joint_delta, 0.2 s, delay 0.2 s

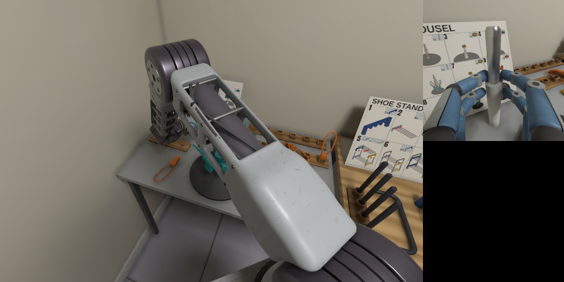R joints -14 69 84 82 -68 62, 967 -54 133, 50 -82 -27, -85 -52 0, 18, tips 19 -15 147, 18 19 146, -18 23 147, -18 -23 147. Torso joints 483. Base. Head -19 44. Camera 252 163 698, 68 -23 -69, -32 -95 0

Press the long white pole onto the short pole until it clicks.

R500500500500500500493t500503499i500496500m500499499r500501499 B500500500
